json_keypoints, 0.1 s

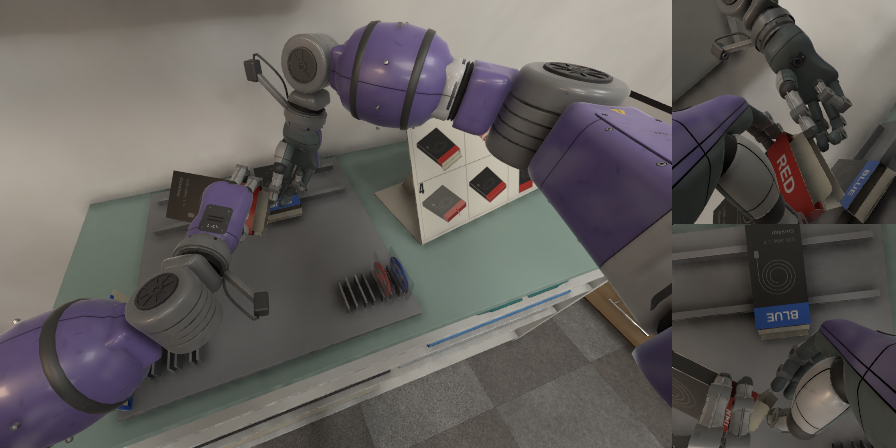R 535 -39 150, -50 58 -64, 57 -34 -75, 16, tips 14 31 124, 23 62 125, 7 62 125, -10 40 66. L 527 19 149, 72 -9 -69, -60 41 -68, 84, tips 15 3 125, 24 -96 126, 6 -96 125, -10 -43 56. Base. Head -19 49. Camera 167 -25 487, 62 -21 -76, -32 -95 0
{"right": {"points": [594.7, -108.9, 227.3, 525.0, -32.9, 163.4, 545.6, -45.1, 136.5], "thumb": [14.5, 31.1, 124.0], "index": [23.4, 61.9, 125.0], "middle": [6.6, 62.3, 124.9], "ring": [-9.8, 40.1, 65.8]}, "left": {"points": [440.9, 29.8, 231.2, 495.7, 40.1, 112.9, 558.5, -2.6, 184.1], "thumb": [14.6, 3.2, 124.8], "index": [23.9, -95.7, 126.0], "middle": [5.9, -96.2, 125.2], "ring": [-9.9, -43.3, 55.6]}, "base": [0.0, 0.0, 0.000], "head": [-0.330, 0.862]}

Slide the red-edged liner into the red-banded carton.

{"right": {"points": [585.2, -124.4, 226.4, 514.7, -48.4, 163.0, 536.5, -61.0, 134.8], "thumb": [15.4, 30.2, 124.0], "index": [23.4, 62.9, 125.0], "middle": [6.6, 62.4, 124.2], "ring": [-9.8, 40.2, 65.6]}, "left": {"points": [440.7, 29.6, 231.6, 500.0, 37.0, 118.3, 554.0, 0.2, 179.5], "thumb": [14.7, -3.7, 125.9], "index": [23.6, -90.1, 126.8], "middle": [5.8, -95.3, 125.1]}, "base": [0.0, -0.2, 0.000]}
